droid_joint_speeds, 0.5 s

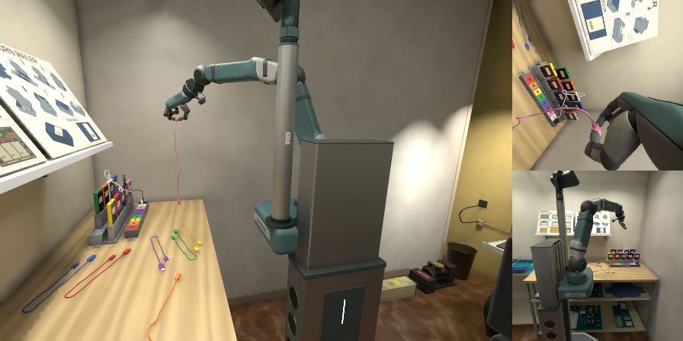R joints -50 12 80 39 -49, 468 464 482, 57 -3 -82, 5 100 0, 5, tips 18 33 106, 18 60 108, 6 45 62. Torso joints 650. Base. Camera -698 430 501, 94 -27 -20, -27 -96 3

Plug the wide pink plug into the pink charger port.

[0.00, 0.00, 0.00, 0.00, 0.00, 1.00, 0.000, 0.000, 0.000, 0.000, 0.000, 0.000, 0.000, 0.000, 0.000, 0.000, 0.000, 0.000, 0.000]
